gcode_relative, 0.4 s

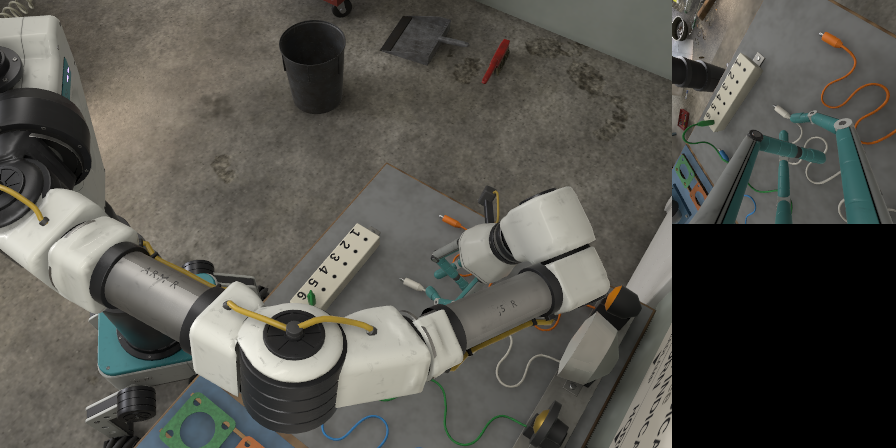R 570 -254 55, -34 29 -89, 69 -57 -45, 46, tips 0 53 154, 15 9 199, -16 9 199. Base. Camera 368 -678 935, 7 54 -84, 98 -20 -5

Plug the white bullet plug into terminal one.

G91 G1 X-12.9 Y11.6 Z-14.5 A2.1 B2.5 C0.1 S46.7
